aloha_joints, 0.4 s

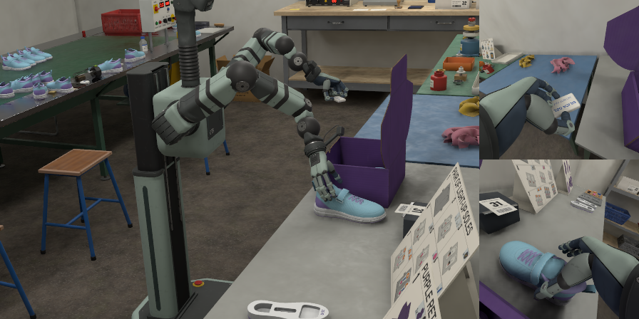R joints 128 6 34 92 69 -4 87, 593 -234 83, 52 5 -85, -3 -100 -7, 81, tips 12 -10 103, 18 88 105, 3 90 105, -10 90 102. L joints 151 58 55 127 71 13 31, 502 261 211, 42 -41 -81, -71 -71 0, 18, tips 13 -16 90, 14 -58 91, 5 -37 56, -8 -35 50. Torso joints 633. Base. Camera 970 -2015 843, -33 88 -34, 94 33 -6
[2.632, 1.008, 0.963, 2.223, 1.237, 0.222, 0.549, 0.23, 0.013, -0.016, 0.090, 0.014, -0.058, 0.091, 0.005, -0.037, 0.056, -0.008, -0.035, 0.050, 2.240, 0.101, 0.589, 1.610, 1.197, -0.062, 1.512, 1.00, 0.012, -0.010, 0.103, 0.018, 0.088, 0.105, 0.003, 0.090, 0.105, -0.010, 0.090, 0.102, 0.633, 0.000, 0.000, 0.000]

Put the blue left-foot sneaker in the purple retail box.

[2.633, 1.008, 0.963, 2.223, 1.238, 0.220, 0.549, 0.21, 0.012, -0.017, 0.089, 0.014, -0.056, 0.091, 0.005, -0.037, 0.056, -0.008, -0.035, 0.050, 2.153, 0.064, 0.554, 1.515, 1.154, -0.047, 1.509, 1.00, 0.012, -0.010, 0.103, 0.018, 0.089, 0.105, 0.003, 0.090, 0.105, -0.010, 0.091, 0.102, 0.633, 0.000, 0.000, 0.000]
